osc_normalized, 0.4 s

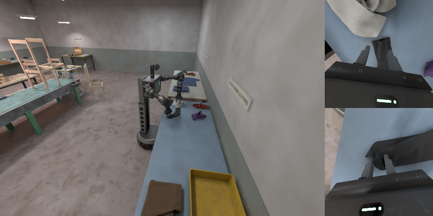R 385 -207 15, 5 6 -100, 62 78 8, 29. L 464 122 115, 0 0 -100, 96 -29 0, 50. Base. Camera 811 -1887 1180, -26 82 -50, 95 31 2

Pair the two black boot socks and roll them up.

[0.021, 0.027, 0.000, 0.042, -0.042, 0.000, 0.63, 0.000, 0.000, 0.000, 0.000, 0.000, 0.000, 0.09, 0.000, 0.000, 0.000]
